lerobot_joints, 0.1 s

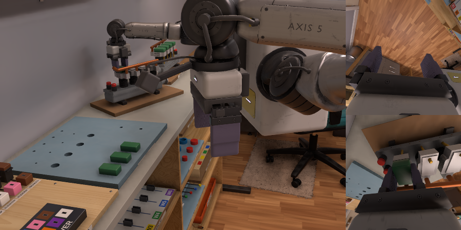R joints 53 85 -47 76 -94 96 47, 410 -694 1069, 0 0 -100, -84 -54 0, 34. L joints 31 113 -10 128 120 -95 30, 283 440 1239, 0 0 -100, 0 -100 0, 94. Torso joints 530. Base. Camera 417 944 1476, -13 -92 -37, -99 16 -5
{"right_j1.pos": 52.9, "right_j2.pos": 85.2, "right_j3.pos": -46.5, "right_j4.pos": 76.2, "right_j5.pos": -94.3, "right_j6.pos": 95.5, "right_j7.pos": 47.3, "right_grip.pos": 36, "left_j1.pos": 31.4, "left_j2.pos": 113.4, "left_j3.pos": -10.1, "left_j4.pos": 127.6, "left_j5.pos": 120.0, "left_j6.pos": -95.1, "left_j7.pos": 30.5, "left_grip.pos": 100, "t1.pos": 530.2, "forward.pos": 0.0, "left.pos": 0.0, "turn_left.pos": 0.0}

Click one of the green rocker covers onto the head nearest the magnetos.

{"right_j1.pos": 52.2, "right_j2.pos": 85.3, "right_j3.pos": -46.9, "right_j4.pos": 76.3, "right_j5.pos": -93.9, "right_j6.pos": 94.6, "right_j7.pos": 47.3, "right_grip.pos": 0, "left_j1.pos": 31.5, "left_j2.pos": 113.5, "left_j3.pos": -10.2, "left_j4.pos": 127.6, "left_j5.pos": 120.0, "left_j6.pos": -95.2, "left_j7.pos": 30.4, "left_grip.pos": 100, "t1.pos": 530.0, "forward.pos": 0.0, "left.pos": 0.0, "turn_left.pos": 0.0}
